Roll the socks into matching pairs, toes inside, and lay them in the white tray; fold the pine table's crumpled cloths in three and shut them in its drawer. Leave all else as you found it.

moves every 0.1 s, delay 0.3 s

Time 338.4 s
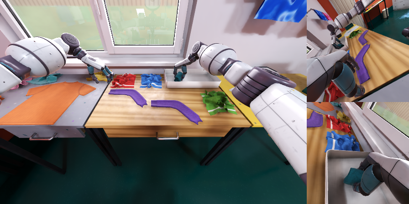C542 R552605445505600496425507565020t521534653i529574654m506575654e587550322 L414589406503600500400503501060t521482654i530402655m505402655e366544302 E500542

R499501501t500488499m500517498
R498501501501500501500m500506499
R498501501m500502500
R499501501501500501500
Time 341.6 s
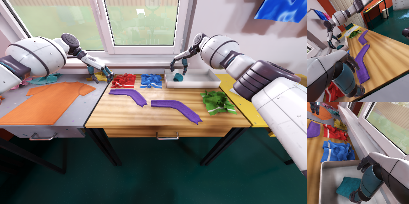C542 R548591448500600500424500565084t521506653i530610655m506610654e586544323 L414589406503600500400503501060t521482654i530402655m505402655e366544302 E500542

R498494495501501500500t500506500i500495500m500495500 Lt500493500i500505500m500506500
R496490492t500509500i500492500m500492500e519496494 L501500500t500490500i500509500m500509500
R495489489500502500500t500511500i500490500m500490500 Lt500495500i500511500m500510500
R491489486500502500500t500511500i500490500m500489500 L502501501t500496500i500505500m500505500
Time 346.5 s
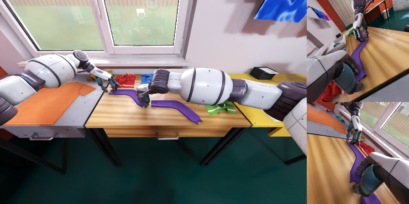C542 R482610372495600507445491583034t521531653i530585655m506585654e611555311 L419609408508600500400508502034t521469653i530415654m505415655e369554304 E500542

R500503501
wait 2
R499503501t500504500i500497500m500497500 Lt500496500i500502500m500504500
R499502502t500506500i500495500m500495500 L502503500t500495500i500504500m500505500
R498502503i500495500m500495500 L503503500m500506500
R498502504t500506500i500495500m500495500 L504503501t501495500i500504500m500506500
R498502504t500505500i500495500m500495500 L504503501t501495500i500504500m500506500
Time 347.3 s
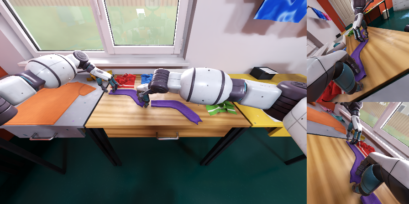C542 R482610372495600507445492583029t521533654i530583655m506583654e610555311 L420609407508600500400508502030t521468653i530417654m506418655e369554304 E500542

R498502503t500506500i500495500m500495500 L504503500t500495500i500504501m500506500
R498502503t500506499i500495500m500495500 L504503500t500494500i500504501m500506500
R497502503t500506499i500495500m500495500 L504502500t500494500i500505500m500506500
R498502504t500505500i500495500m500495500 L504502501t500494499i500507499m500506499
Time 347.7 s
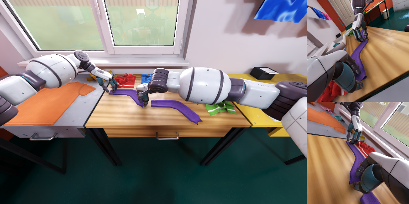C542 R481610373495600507445491583017t522539654i530576655m506576655e609555312 L421609407508600500400508502020t521464654i530422655m506425655e369554304 E500542

R498502504t500504500i500495500m500495500 L504503501t500493499i500507499m500506499
R498502504t500504500i500494500m500495500 L504502500i500506500m500505500
R498502503t500505500i500494500m500495500 L504502500i500505500m500505500
R499502503t500505500i500494500m500495500 Lt500496500i500505500m500505500
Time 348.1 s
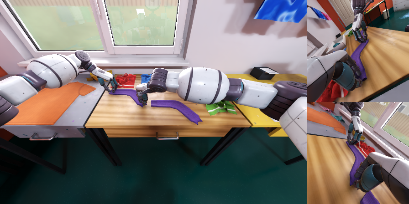C542 R480610375495600507445491583005t522545654i530570655m506570655e608556312 L423609407508600500400508502006t521458653i530429654m506433654e369554304 E500542

Rt500505500i500494499m500495500 L501502501t500496500i500506500
Rt500506500i500495499m500495500 Lt500496500i500505499
R500503500t500504499m500499499 L501503500t500495500i500505499
Rt500509497i500493498m500498499 Lt500495500
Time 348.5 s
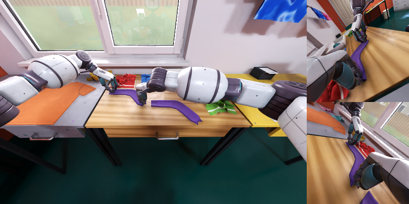C542 R480610376495600507445491583000t522548654i530565655m506564655e608556313 L424609407508600500400508502000t521453653i530435655m505439654e369554304 E500542

Rt501514495i500489496m500497498 Lt500494499
R500502501t501516495i499488496m500496498 L500503501t501492499
Lt501493498i499505498m500502499
Lt501489496i499508497m501503499
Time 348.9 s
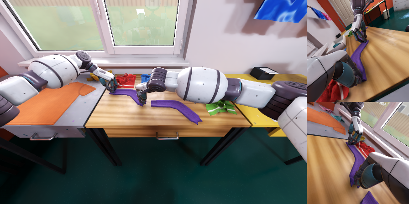C542 R480610376495600507445491583000t521550654i530564655m506562654e608556313 L424609407508600500400508502000t521452654i530437655m505439654e369555304 E500542

Lt502485495i499511496m501504498
hold
R500499501 L500499500
R500494500 L500494500
R501487500 L501487500
R502480499 L502480500
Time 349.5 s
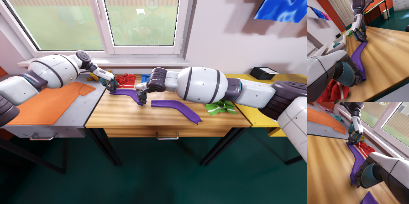C542 R480610376495600507445491583000t520551654i530562655m506560653e608556313 L424609407508600500400508502000t520450654i530438655m506441654e369554304 E500542

R506479497 L506478498
R512481495 L512481495
R516485494e515488493 L515485494
R515489494 L515489494t501499500i500499500m500495501
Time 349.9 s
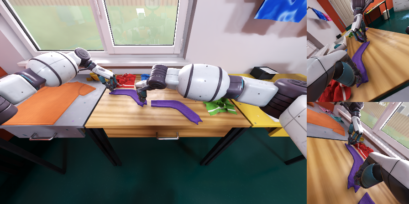C542 R480604375495600507445491583000t520550654i530562655m506560653e609553312 L424603407509600500400509502000t520450654i530438655m506441654e369552304 E500542

R511494495t501501499i500502500m500505501 L511494495i500498500e497495498
L505498498i500498500
Lt501497499i500498500
Rt501504499m500501501 Li500498500
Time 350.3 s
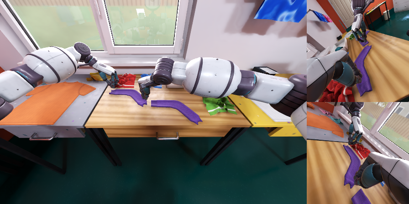C542 R486598373495600507446491583000t520550654i530562655m506560653e614549309 L430597405508600500400508502000t520451654i530438655m506438654e367550303 E500542

Li500498500
Ri501502500
Rt501503499i501503500 Lt501497499i500497500
Li501497500
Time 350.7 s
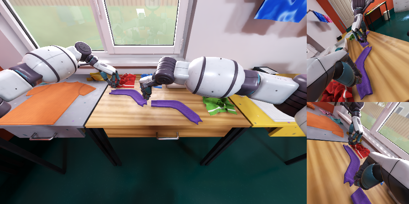C542 R487598372495600507445491583000t520548654i530562655m506564655e615549309 L431597404508600500400509502000t520452654i530438655m506436655e367550303 E500542

Ri500503500
Ri500503500
Rt501504499i500503500 Li500497500
R501500500t501503499i501506501 L502500499i500493502
R508500497t501495500i501512502m500508501 L510500496t501506500i500488502m499492501
R516500494500500499500t500480501i501523503m500519501 L520500492t501521500i501478502m499481500
R527499491t500469500i500531501m500533501 L532500488t501531500i500470500m500469500
R534499488499500499500i500527498m500524499 L542499484500500501500t500525499i500473498e499499499
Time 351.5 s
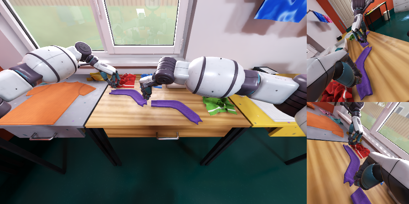C542 R488598372495600507445491583000t520548654i530564655m506566655e616549308 L432597403509600500400509502000t520452654i530435656m506434655e367550303 E500542

R540500487i499517497m500515498e533495475 L549500481m500484500e501498501
R541501486t501495499m500505499e533494472 L552499480501500501500t500504499i500494498m500494499e503498503
R541501486498500499500t501499500i499502499 L552500480500500501500e506500505
R540500486t501500500 L550500481e508499507
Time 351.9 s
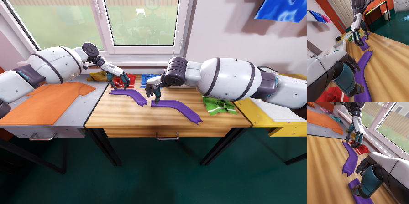C542 R499597368496600507445492583055t520520654i531594656m506595655e623549303 L446597398507600500400507502055t521480654i530405656m506405655e367550303 E500542

R538500487498500499500 L547501482500500500500
R536500488 L544500484
R533500488499500499500 L541499484500500500500
R532500489499500499500 L539500485500500501500e512497509
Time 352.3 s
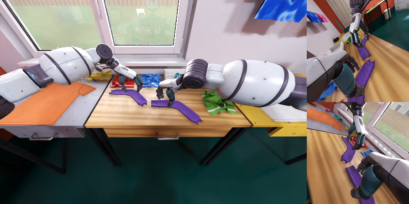C542 R518598361497600505445494584061t521517653i529598654m506598655e640546287 L469597388505600500400505501060t521482653i530402654m506402654e370549305 E500542

R529501490498500499500 L537500487e512495509
R528501491 L534500488
R525501491499500499500 L530501488500500500500
R523500492499500499500e513493480 L527500490500500501500
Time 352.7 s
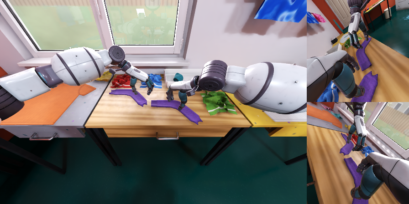C542 R531598356498600504445496584060t521517653i529598654m506598655e648545276 L485597382504600500400504501060t521482653i530402654m506401654e375549309 E500542

R521500493499500499500 L525500491
R519500494499500499500 L522501492
R516501495 L518501494500500500500e508496505
R514502495499500499500 L515502495500500501500
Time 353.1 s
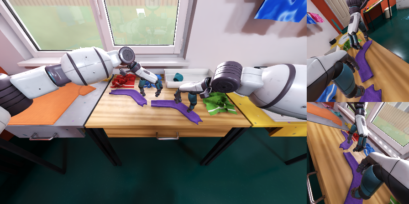C542 R541598353499600503445497584060t521517653i529598654m506598655e654543267 L497597377503600500400503501060t521482653i530402654m506401654e381548313 E500542

R513506496 L514505496
R512509496 L513510495
R511513497499500500500 L512514496
R510515497 L510515497500500501500
